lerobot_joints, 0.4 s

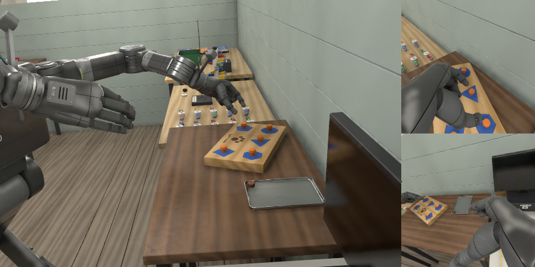R joints 73 44 -32 106 -85 77 -123, 460 -100 1174, -24 74 -63, 96 29 -2, 96, tips 15 -12 123, 21 106 124, 4 106 125, -13 107 122, -28 104 102. L joints 96 70 -93 104 39 -80 138, 569 455 1004, 64 -8 -76, -10 -99 2, 40, tips 15 -9 124, 15 -84 126, 6 -43 74, -10 -40 66, -21 -39 60. Torso joints 266. Camera 878 -621 1377, -36 85 -38, 93 35 -8
{"right_j1.pos": 73.4, "right_j2.pos": 44.0, "right_j3.pos": -32.4, "right_j4.pos": 106.2, "right_j5.pos": -85.3, "right_j6.pos": 76.8, "right_j7.pos": -122.7, "right_grip.pos": 100, "right_thumb_x.pos": 14.9, "right_thumb_y.pos": -12.0, "right_thumb_z.pos": 123.1, "right_index_x.pos": 21.1, "right_index_y.pos": 105.6, "right_index_z.pos": 124.2, "right_middle_x.pos": 3.9, "right_middle_y.pos": 106.3, "right_middle_z.pos": 125.3, "right_ring_x.pos": -12.5, "right_ring_y.pos": 106.7, "right_ring_z.pos": 121.6, "right_little_x.pos": -28.1, "right_little_y.pos": 104.4, "right_little_z.pos": 102.2, "left_j1.pos": 95.8, "left_j2.pos": 69.6, "left_j3.pos": -92.6, "left_j4.pos": 104.4, "left_j5.pos": 39.4, "left_j6.pos": -79.9, "left_j7.pos": 138.4, "left_grip.pos": 41, "left_thumb_x.pos": 15.0, "left_thumb_y.pos": -9.3, "left_thumb_z.pos": 124.4, "left_index_x.pos": 14.8, "left_index_y.pos": -84.1, "left_index_z.pos": 125.8, "left_middle_x.pos": 6.4, "left_middle_y.pos": -43.5, "left_middle_z.pos": 74.4, "left_ring_x.pos": -10.1, "left_ring_y.pos": -40.0, "left_ring_z.pos": 66.0, "left_little_x.pos": -21.2, "left_little_y.pos": -38.8, "left_little_z.pos": 59.8, "t1.pos": 266.2}

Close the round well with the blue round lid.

{"right_j1.pos": 73.4, "right_j2.pos": 44.0, "right_j3.pos": -32.4, "right_j4.pos": 106.2, "right_j5.pos": -85.4, "right_j6.pos": 76.8, "right_j7.pos": -122.7, "right_grip.pos": 100, "right_thumb_x.pos": 14.9, "right_thumb_y.pos": -12.0, "right_thumb_z.pos": 123.1, "right_index_x.pos": 21.1, "right_index_y.pos": 105.6, "right_index_z.pos": 124.3, "right_middle_x.pos": 3.9, "right_middle_y.pos": 106.3, "right_middle_z.pos": 125.3, "right_ring_x.pos": -12.6, "right_ring_y.pos": 106.7, "right_ring_z.pos": 121.6, "right_little_x.pos": -28.2, "right_little_y.pos": 104.3, "right_little_z.pos": 102.2, "left_j1.pos": 96.1, "left_j2.pos": 69.4, "left_j3.pos": -91.3, "left_j4.pos": 108.4, "left_j5.pos": 39.8, "left_j6.pos": -82.2, "left_j7.pos": 139.4, "left_grip.pos": 42, "left_thumb_x.pos": 15.0, "left_thumb_y.pos": -9.4, "left_thumb_z.pos": 124.4, "left_index_x.pos": 14.8, "left_index_y.pos": -84.3, "left_index_z.pos": 125.8, "left_middle_x.pos": 6.4, "left_middle_y.pos": -43.1, "left_middle_z.pos": 74.4, "left_ring_x.pos": -10.1, "left_ring_y.pos": -40.1, "left_ring_z.pos": 65.9, "left_little_x.pos": -20.9, "left_little_y.pos": -38.8, "left_little_z.pos": 59.8, "t1.pos": 266.2}
